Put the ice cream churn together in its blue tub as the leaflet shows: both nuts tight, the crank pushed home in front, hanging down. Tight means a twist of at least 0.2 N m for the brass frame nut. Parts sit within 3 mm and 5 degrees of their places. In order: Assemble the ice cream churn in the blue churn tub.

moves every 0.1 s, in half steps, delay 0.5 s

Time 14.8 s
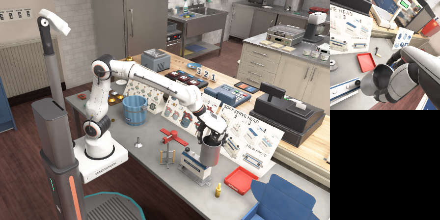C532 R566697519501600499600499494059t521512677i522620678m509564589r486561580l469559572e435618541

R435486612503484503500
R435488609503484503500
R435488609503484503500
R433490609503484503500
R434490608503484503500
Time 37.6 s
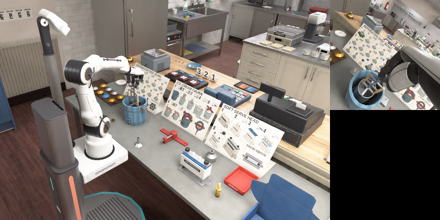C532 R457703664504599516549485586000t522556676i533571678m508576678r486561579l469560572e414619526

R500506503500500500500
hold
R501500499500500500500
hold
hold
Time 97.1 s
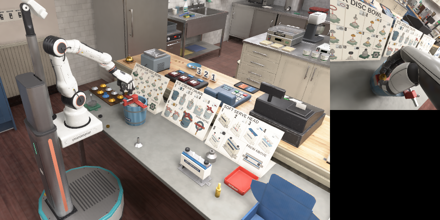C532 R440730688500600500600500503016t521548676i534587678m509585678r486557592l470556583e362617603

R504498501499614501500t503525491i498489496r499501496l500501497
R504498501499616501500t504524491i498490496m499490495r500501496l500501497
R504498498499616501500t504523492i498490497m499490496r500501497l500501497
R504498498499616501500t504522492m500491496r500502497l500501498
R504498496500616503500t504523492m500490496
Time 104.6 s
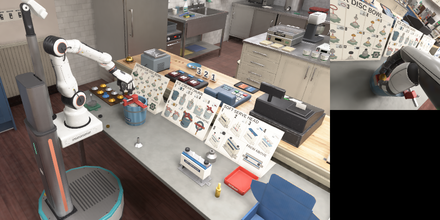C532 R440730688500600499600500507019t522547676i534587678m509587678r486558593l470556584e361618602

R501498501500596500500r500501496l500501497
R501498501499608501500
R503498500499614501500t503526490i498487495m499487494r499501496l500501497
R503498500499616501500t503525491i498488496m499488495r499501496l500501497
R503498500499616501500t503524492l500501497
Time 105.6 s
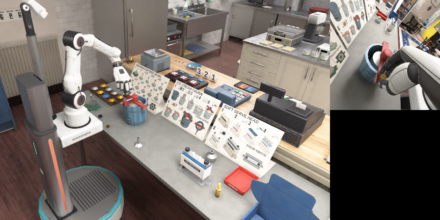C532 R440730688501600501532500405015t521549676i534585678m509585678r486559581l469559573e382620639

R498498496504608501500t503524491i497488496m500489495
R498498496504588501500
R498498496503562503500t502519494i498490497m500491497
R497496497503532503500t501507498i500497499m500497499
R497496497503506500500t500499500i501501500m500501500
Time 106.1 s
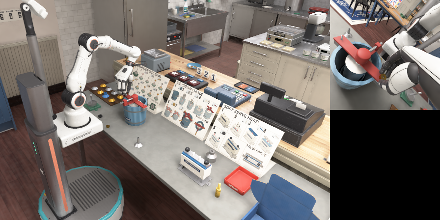C532 R441730689501600499430500428015t521549676i534585677m508585677r486560580l469559572e397626645

R497496497503476500500i500502500m500502500
R499494499503448500500t500499500i500502500m500502500
R499496499500420500500t500499500i500503500m500502500
R497498500499398499500t500497500i500504500m500504500
R497500500499388499500i500502500
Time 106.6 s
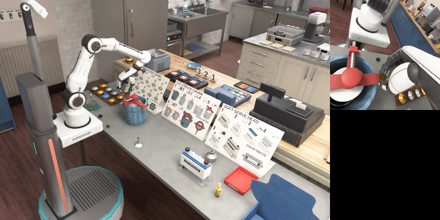C532 R441730688500600499402500480017t522547676i534586678m508585678r486561580l469559572e399625640

R497500500497386500500t500498500i500501500r500499502l500499502
R499498499497382500500t500498500i500501500m500502500r500496505l501496504
R499498499499384499500r500498508l500499506
R499498499499384499500r500499505l501499504
R499498499499386499500m501501500r500500503l500501505
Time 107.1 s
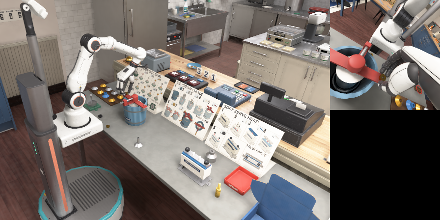C532 R440730688500600501436501423025t522544676i534590678m508589677r486561580l469559572e394625645

R497496497500384497500r500500503
R498496496501384499500r500500503l500500502
R498498496501388499500r500500503l501500502
R498500496501396499500t500502500i499498500m500498500r500500504l501498504
R497500497501420499500t500504500i499496500m500496500
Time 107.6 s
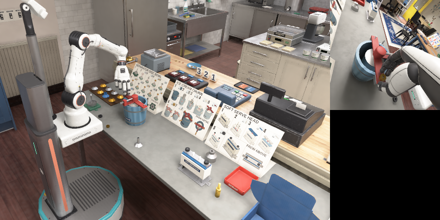C532 R440730689499600500541501409029t521542676i534591678m508592678r486558587l469557578e378618633

R499500499501446499500m500496500r500500502l501499502
R499500499503472497500t500503500i500496500m500496500
Rt500503500i500496500m500495500
Ri500496500m499500500
R501498499501500501500t500499500i501500500m500499500
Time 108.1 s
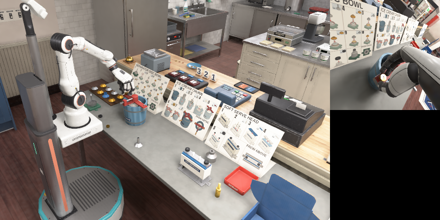C532 R440730688499600499599501488027t521542676i534590678m509591678r486557592l469556584e363617606

Rt501510497i499495498m500494497r500500498l500500498
Rt502520494i498491497m500489496r500500496l501500496
R500500500t501518494m499491496r500500496
Rt502520494i498491497m499490496r500500496l501501496
R500498500500512500500r500500496l501501496
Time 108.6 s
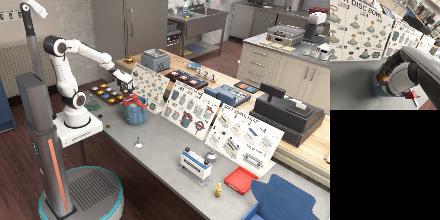C532 R440730688500600500600500507020t522546676i534586678m509588678r486557593l470555585e361618602

R501498499500532500500r500500496
R501500499500560500500t502521493i498490497m500489496r499501496l500501497
R500500500500586500500t502524492i498488496m500488495r499501496l500501497
R500500500497604500500t502527490i498486495m499487494r499501496l500501497
R503500500499612501500t502528490r500501497l500501497
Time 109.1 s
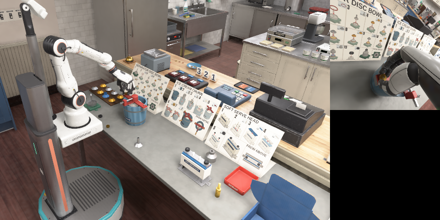C532 R440730688500600500600500506016t522548676i533585678m509586677r486557588l470556580e361618603

R503500500499616501500t502527490
R501500499497614503500r500502498l500501498
R501500499499616504500
R501500496500616503500t503526490m500489495r499502499
R501500496500614503500
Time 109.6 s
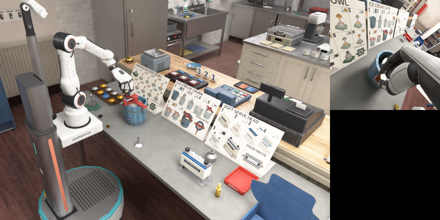C532 R440730688501600501577500437015t522549676i534585678m508585677r486558582l470558575e373617626

R498500496500614503500
R498500496501614501500
R498500496501612501500
R497498494503600503500
R497498494504574501500
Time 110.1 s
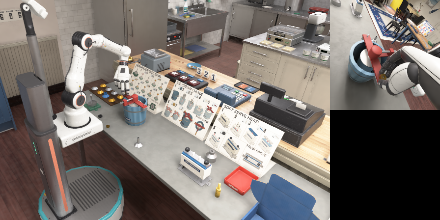C532 R440730689501600500478500402015t521549676i534585678m508584677r486560580l469559572e390624645

R496498496504546501500t501514496i498493498m500495498
Rt500501500i500501500m500499500
R496496499503490500500t500499500m500501500
R496496499503462500500i500502500m500502500
R497496500501432501500t500499499i500502500m500503500
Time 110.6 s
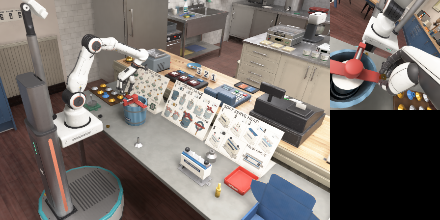C532 R441730688501600499404500472015t521548676i534584677m508584676r485560580l469559572e399626641

R497498500500406500500t500499499i500503500m500503500
R497500500499392499500t500498500i500503500
R497500500499384499500t500498500
R499498499499384499500i500502500m500502500r500499502l500499502
R499498499499384499500t500498500i500502500r501498506l501496504
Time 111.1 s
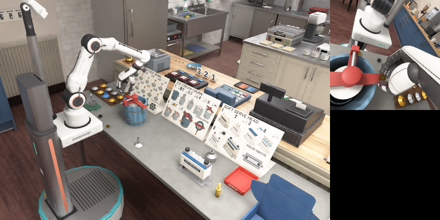C532 R440730688500600501408500462020t521545676i534586678m508586677r485560580l469559572e398626643

R499498499499384499500t500498501m501503501r501499505l500497507
R497498497499382499500r501498509l500499504
R498496496499382499500r499499506l501500503
R498496496500384497500r499499507l501500502
R497498497501386499500r499500503l501500502
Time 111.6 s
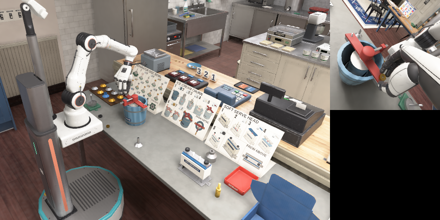C532 R440730689499600501497501400026t521543676i534591678m508590677r486559582l469557574e386622642

R497498497501390499500r500500503l501500502
R498498496501406499500t500505500i499496500m500496500r500500501l501500504
R498500496503430497500
R499500499503460497500t500505500i500496500m500495500
R499500499501484499500t500505500i500496500m500495500
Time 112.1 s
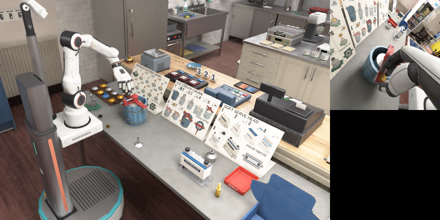C532 R440730688499600500588501453030t521541677i534591678m509592678r486557593l469556581e370616618

Rt500503499i500499500m500499500
Rt501513496i499495498m500495497r500500497l500500498
Rt502524491i498489496m500489494r500500496l501500496
R501498499501512499500r500500496
R503498500501532499500t502519494m499490496r500500496l501501496
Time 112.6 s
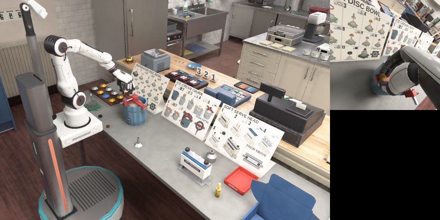C532 R440730688500600499600500506020t521546677i534588678m509587678r486557594l470556584e361618602

R504498501500558500500t502520493i498489497r500500496l501501496
R504498501499586501500t502524491i498488496m499488495r500501496
R504498501499604501500t503527490i498487496m500488495r500501496l500501497
R504498501499612501500t503529489i497487495m500488495r500501496l500501497
R503498500499614501500r500501496l500501497
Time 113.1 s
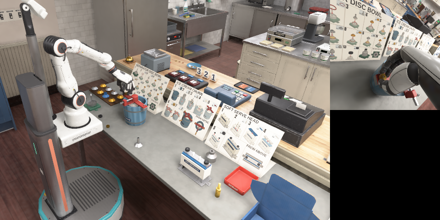C532 R439730688500600500600500499016t522549676i534587677m509586677r486557590l470556581e363617605

R504500498499616501500r500501497l500501497
R504500498499616501500r499501497
R503498497500616503500
R503498497500616503500r499502499l500501499
R501500496500614503500
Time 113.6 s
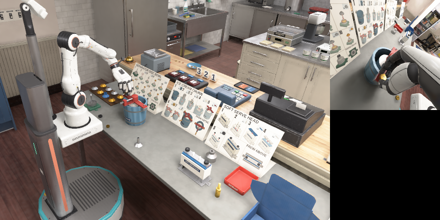C532 R440730689501600501562500422015t521549676i534585677m508585677r486558583l470558575e377618631

R500498497501614501500
R500498497503612503500
R498498496503600503500
R498498496504576501500
R497498497503546500500t502515496i499493498m500494498
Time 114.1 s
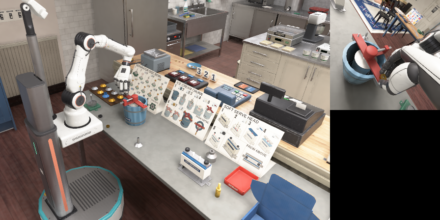C532 R441730689501600500457500410015t521549676i533586677m508585677r486560580l469560572e394626646

R499496499503520500500t500501500i500501500m500499500
R497496500503490500500t500499500m500501500
R499496499501462501500t500499500i500502500m500502500
R499496499501434501500t500499500i500502500m500502500
R497498500500408500500t500499499i500503500m500503500
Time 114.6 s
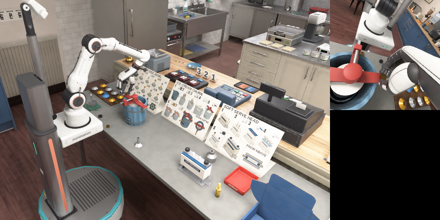C532 R441730688500600499403500476015t521549676i533586677m508585677r485560580l469560572e399626641

R497498500499392499500t500498499m500503499
R497500500499386499500i499500500
R499498499497384500500t500497500i500499500m500501500r501499501l500499501
R499498499497384500500i500501500m500501501r501499502l500498505
R499498499499384499500t500498501r501498509l501496506
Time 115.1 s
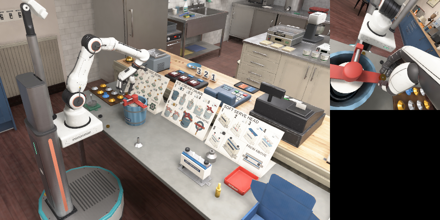C532 R441730688500600501422501438022t521546676i534590677m508588677r485560580l469560572e397626644

R497498497500384497500t500498501m500501501r500498507l500499506
R497496497500384497500l501500502
R499496499499384499500r499500503l501500502
R500498497499384499500r499500503l501500502
R498500496501392499500r500500503
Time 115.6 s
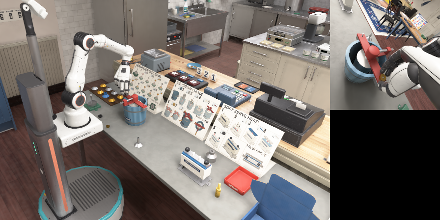C532 R440730689499600501509501400027t521543676i533591677m508591677r486559582l468558575e383621639

R498500496503408500500t500505500i500496501m500495500r500500504l501499504
R498500496503432500500i500491501
R499498499503460497500t500505500i500496500m500495500
R500498500503482497500t500505500i500495500m500495500
Rt500501499i500497499m500499499
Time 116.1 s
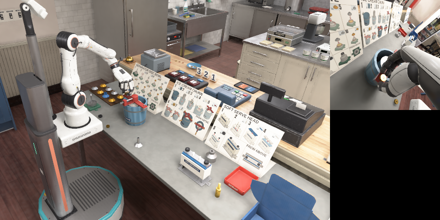C532 R440730688499600499593500463030t521541677i533591678m508592678r486557590l469557581e367616612

Rt501511496i499491497m500495497r500500498l500500499
Rt502523492i498487495m500490495r500500496l500500496
R499500499500520500500t503527491i498486495m500488495r500500496l501500496
R499498499500552500500t503522493i498488496m500490496r500500496l501501496
R500498500500574500500t503523492i497487496m499489495r500500496l501501496
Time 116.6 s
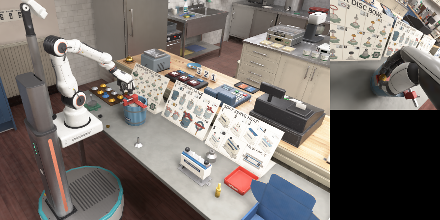C532 R440730688500600500600500507019t521546677i534585679m508586679r486557594l470556584e361618602

R500498500500580500500t503526490i496485495m499487494r500500496
R500500500499582501500t504530489i496484494m499486494r500501496l500501497
R500500500499582501500t504531488i497482493m499485493r500501496l500501497
R500498500497580503500r500501496l500501497
R500498500497580503500t504530488r499501496l500501497
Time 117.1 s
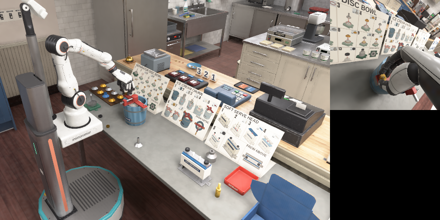C532 R440730688500600501598500482015t521548676i535584678m509586677r486557589l470556579e366617610

R501500499499580501500t504529489i496483494m500487494l500501498
R501498499499580501500t504527490r499502498l500501499
R501498499500582503500i495484494m501489495
R501500499501584501500t504526491r500502499
R500500497501580501500t504525491i496484494m500490496r500502499
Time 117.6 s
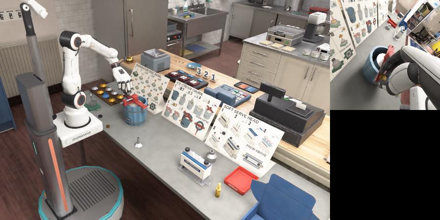C532 R440730688501600500557500418014t521549676i535583678m508584677r486558582l470558574e377618633

R500498497501576501500t504524491
R500500497501572501500i496484494
R500500497501564501500m500491496
R500498497501560501500
R498498496501556501500
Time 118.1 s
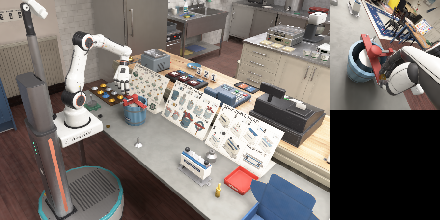C532 R440730689501600500481500402014t521549676i534584678m509584677r486560580l469559572e390624645

R498498496503552500500
R497498497503550500500t505526491m500490496
R497498497503548500500
R497498497503544500500
R497498497503534500500
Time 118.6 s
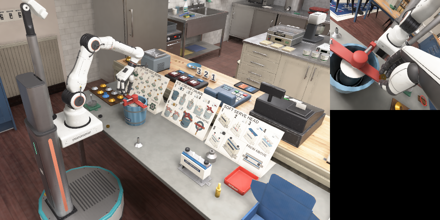C532 R441730688500600499422499438014t521548676i534584678m508584677r486561579l469559572e398627645

R499498499503522500500
R497498500503510500500t504514496i498492497m500495498
Rt501500500i500500501m500499500
R497498500501492499500t501499500i500501500m500501500
R497498500500480500500t501499500i500502500m500501500
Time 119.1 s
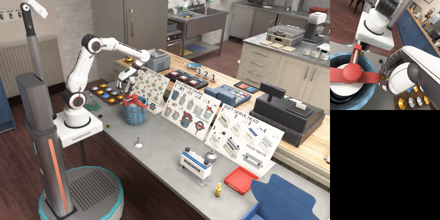C532 R441730688500600499403500476015t519548676i534583678m508584677r486561579l469559572e399626641

R499498499500464500500t500499499i500502499m500502499
R499498499500444500500t500499500i500502500m500503500
R499498499500430500500t501495500i499506499m500506500r500498505l501498503
R499500499499426499500i499505500m500505501l501496505
R499502499499438499500t502504501i499494500m501497501r500497513l501497512
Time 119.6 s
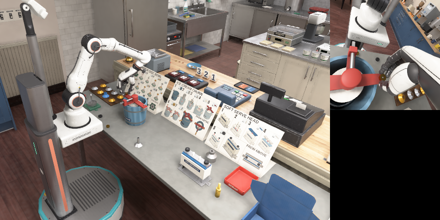C532 R440730688500600500403500474019t519545676i535586679m508585677r486561579l469559572e399626641

R499502499499454499500t501509501i500493500m501490501
R500500500499472499500t501503500i500498500m500499500l500500506
R500498500t501512496i499495497m499497497r500500499l500501499
Rt502524491i498488495m499492494r500500496l501500496
Rt503526490i497486495m499489495r500500496l501501496
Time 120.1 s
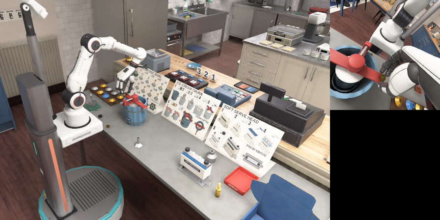C532 R440730689500600501434500425027t520542676i534590678m509590678r486558587l470555579e395626645

Rt502519494i498489497m500493498r500500496l501501496
R498496496500504500500t503522493i497487496m500492497r500500496l501501496
R500498497500514500500t503524492i498485496m500491497r500501496
R500498497500528500500t503526490i497485495m500490496r500501496l500501497
R500498497500538500500t504528489i497484494m500489495r500501496l500501497
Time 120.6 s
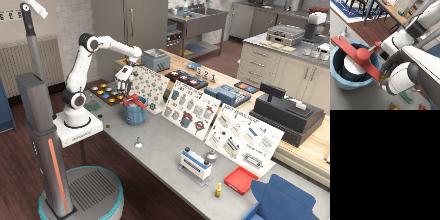C532 R440730689500600500444500417015t521549675i534586677m508585676r486557590l470556582e394626646

R498498496501544501500t506529489i496483494m500488495r500501496l500501497
R498498496501546501500l500501497
R497498497501546499500t509529489i497484494r499502498
R499498499501544499500r499502498l500501498
R500498497503540500500t511530489
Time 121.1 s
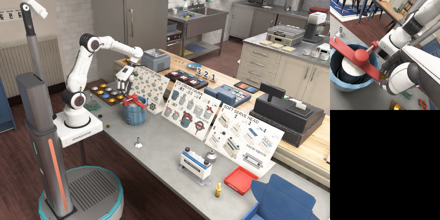C532 R441730689500600499429500430014t518550675i534586678m509584676r486558583l470558576e397626646

R500498494501536501500
R500498494503528500500t513529489i496483494m499491496r500501499
R500498494503520500500
R498496496501512499500
R498498496500506500500t515529489
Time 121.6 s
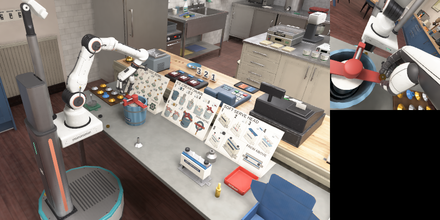C532 R440730689500600499406500465012t516550675i535585678m509582676r486560580l469559572e399626643

hold
hold
R497496494501498499500t510523492i496487495m500493497
R498496496501496499500t503508498i499496499m500498499
R498496496500488500500t499500500i500501500m500501500
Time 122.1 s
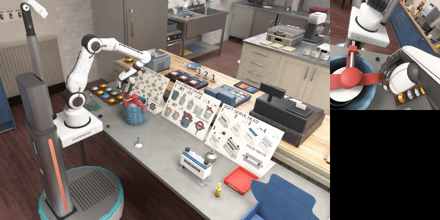C532 R441730689500600500402500481012t515550675i535585678m508582676r486561579l469559572e399626640

R497496497500474500500t499499500i500501500m500501500
R497498497500454500500t500499500i500502500m500501500
R499498499500436500500t500499500i500502500m500502500
R500500500500428500500t501496500i500505500m500506500r500499502l500499502
R499500499499432499500t505500500i498497500m501503501r500496515l501496513
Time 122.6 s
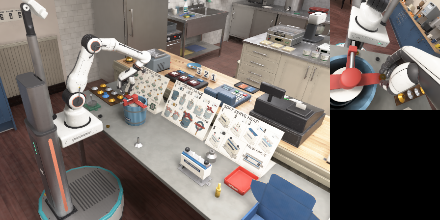C532 R441730689500600500403500477015t517548676i535586678m508583676r486561579l469559572e399626641

R499500499497446500500t504500500i498495500m501503501
R499500499497464500500t503500500i499495500m501502501
R499502499499482499500t501505499i499497499m500499499r500500502l501500502
R500500500t502517495i498492497m500492497r500501497l501501497
Rt503528491i498486495m499486495r500500496
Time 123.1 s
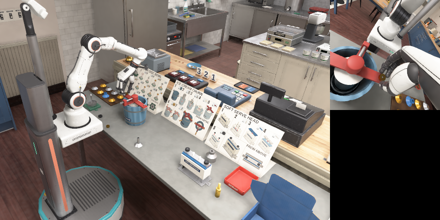C532 R440730689500600501426501432024t517544676i535590678m508588677r486560581l469559573e396626645

Rt502519494i498489496m500492497r500500496l501501496
Ri498488496r500500496l501501496
Rt502519494r500500496
R498498496r500501496l500501497
R498496496m499493497r500501496l500501497
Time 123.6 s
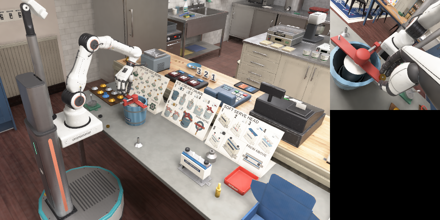C532 R440730689500600500444500417017t521548675i533587678m509586676r486557592l470556583e394626646

Rt502520493r500501496l500501497
Rt503524492i498486496m499492497r500501496l500501497
Rt503527490i497485495m500490496r499501497l500501497
Rt504530488i497483494m500489495r499501497
R498498496500504500500r499502498
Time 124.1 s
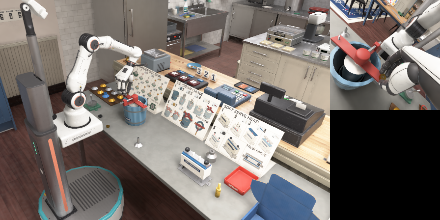C532 R440730689500600500444500417016t521549676i534586678m509585676r486558586l470558577e394626646

R498498496500514500500t504531488i497482493m499488495
R498496496500528500500r500502499
R498496496500538500500
R498498496500544500500
R498498496501548501500
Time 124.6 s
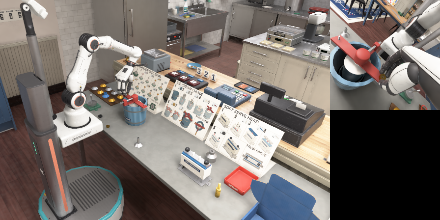C532 R440730689500600500443500418015t521549675i534586678m509585676r486559580l469559573e394626646

R497496497501548501500
R497496497501544501500t511531488i496484494
R496496499503542500500
R496496499501538499500t514531489m500488495
R496496499500530500500
